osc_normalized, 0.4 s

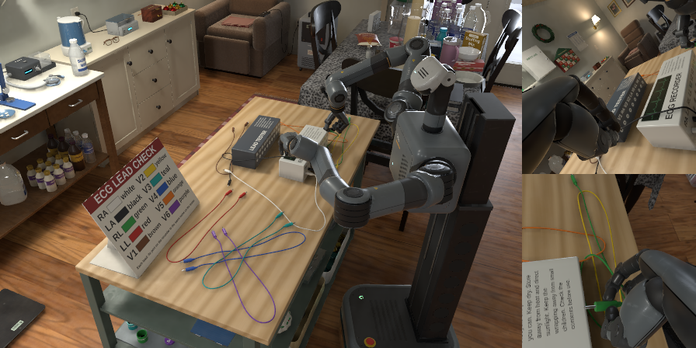R 312 -452 124, 45 0 -89, -80 -44 -40, 0, tips 14 36 107, 25 54 109, 6 45 63, -14 43 56. L 492 -158 200, 11 -41 -90, -26 87 -43, 0, tips 16 -42 122, 24 -53 125, 6 -51 124, -13 -52 121. Base. Camera 564 1322 1129, 2 -82 -57, -100 -2 0

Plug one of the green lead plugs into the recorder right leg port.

[0.168, 0.671, 0.003, 0.124, -0.084, 0.416, 1.00, 0.000, 0.000, 0.000, 0.000, 0.000, 0.000, 0.000, 0.000, 0.000, 0.000, 0.000, 0.000, -0.215, -0.537, -0.298, -0.123, -0.010, -0.357, 1.00, 0.000, 0.000, 0.000, 0.000, 0.000, 0.000, 0.000, 0.000, 0.000, 0.000, 0.000, 0.000, 0.000, 0.000, 0.000]
